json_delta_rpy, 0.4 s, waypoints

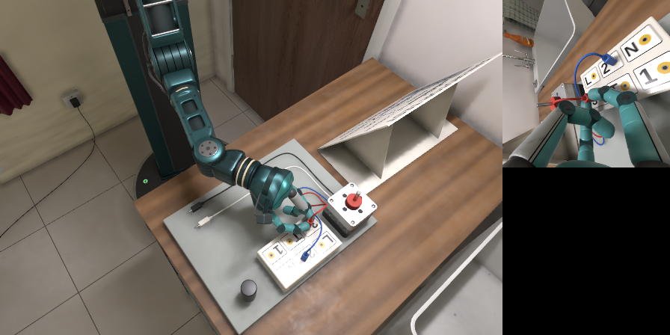R 610 135 943, 61 52 -60, -50 -34 -80, 20, tips 0 29 104, 11 6 149, -12 7 150. Base. Camera 820 -107 1607, -48 24 -84, 41 91 2

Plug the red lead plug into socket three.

{"arm": {"position": {"x": 0.1, "y": -0.2, "z": -12.0}, "rotation": {"roll": 0.1, "pitch": 0.0, "yaw": 0.0}, "grip": 0.04, "thumb": {"thumb_x": 0.0, "thumb_y": 0.0, "thumb_z": 0.9}, "index": {"index_x": -14.2, "index_y": -8.1, "index_z": -9.4}, "middle": {"middle_x": 14.4, "middle_y": -8.2, "middle_z": -9.1}}}
